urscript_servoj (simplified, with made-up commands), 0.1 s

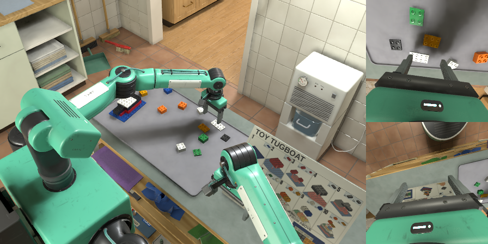R joints 101 65 -79 131 -72 103 -111, 406 -278 255, 0 0 -100, 0 100 0, 110. L joints 88 12 -98 46 95 -82 32, 784 124 62, -1 0 -100, 3 100 0, 75. Torso joints 599. Base. Camera -74 -566 1158, 49 50 -72, 72 -69 1
right: servoj([1.7608, 1.1360, -1.3730, 2.2929, -1.2629, 1.7915, -1.9421])
right: rq_move(0)
left: servoj([1.5324, 0.2135, -1.7120, 0.8092, 1.6530, -1.4349, 0.5581])
left: rq_move(82)
set_torso([0.599])
set_base([0.000, 0.000, 0.0000])

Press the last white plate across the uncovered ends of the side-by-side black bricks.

right: servoj([1.7609, 1.1354, -1.3729, 2.2939, -1.2623, 1.7912, -1.9406])
left: servoj([1.5179, 0.1222, -1.6973, 0.6675, 1.6479, -1.4396, 0.4942])
set_base([0.000, 0.000, -0.0004])
